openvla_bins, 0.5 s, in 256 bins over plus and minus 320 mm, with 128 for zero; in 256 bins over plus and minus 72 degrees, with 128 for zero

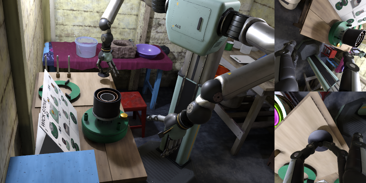R -222 -133 1637, -15 85 51, 95 27 -16, 10, tips 0 -14 145, 23 92 138, 0 13 146, -23 90 138. L 84 169 949, -47 45 76, -45 -86 22, 126, tips 0 76 145, 23 -74 146, 0 -74 147, -23 -74 146. Base. Camera 846, 14 -84 -52

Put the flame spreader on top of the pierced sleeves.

138 128 74 128 128 128 0 128 128 128 128 128 128 128 128 128 128 124 130 128 128 128 128 128 128 255 128 128 128 128 128 128 128 128 128 128 128 128 128 128 128
